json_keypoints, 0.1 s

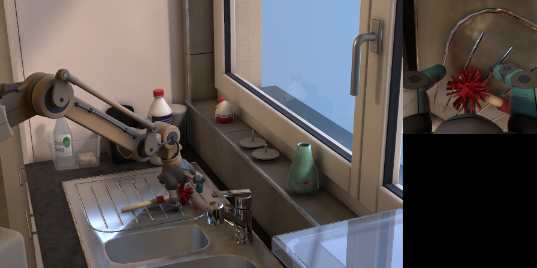R 789 -231 36, 29 -8 -95, -60 76 -25, 82, tips 0 -52 120, 45 26 120, -45 26 120. Camera -822 -1145 907, 83 44 -35, 46 -89 -3
{"arm": {"points": [753.3, -221.0, 150.7, 819.2, -269.8, 49.3, 757.8, -192.0, 23.6], "thumb": [0.0, -51.7, 119.8], "index": [44.8, 25.9, 119.5], "middle": [-44.5, 25.7, 119.8]}}

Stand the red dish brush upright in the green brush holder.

{"arm": {"points": [754.1, -220.9, 148.7, 817.9, -266.9, 46.4, 760.9, -194.6, 22.5], "thumb": [0.0, -47.0, 119.4], "index": [39.2, 22.8, 119.1], "middle": [-38.9, 22.6, 119.3]}}
